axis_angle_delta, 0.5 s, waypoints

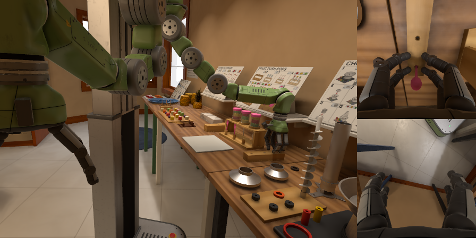R 67 -603 238, 0 0 -100, 71 70 0, 126, tips 18 -74 147, 18 74 147, -18 74 147, -18 -74 147. L 621 178 55, 0 0 -100, -42 91 0, 22, tips 18 17 147, 18 -20 146, -18 -19 147, -18 19 147. Base. Camera 317 -829 415, -17 95 -24, 98 19 5

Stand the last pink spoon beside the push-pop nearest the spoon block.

right position: 0.0 0.0 0.0; rotation: -0.93 0.36 0.04 0.1; index: 0.0 0.0 0.0; middle: 0.0 0.0 0.0
left gripper: 0.3; thumb: 0.0 -1.2 0.0; index: 0.0 0.7 0.0; middle: 0.0 0.9 0.0; ring: 0.0 -1.1 0.0
base: 0.0 0.0 0.0
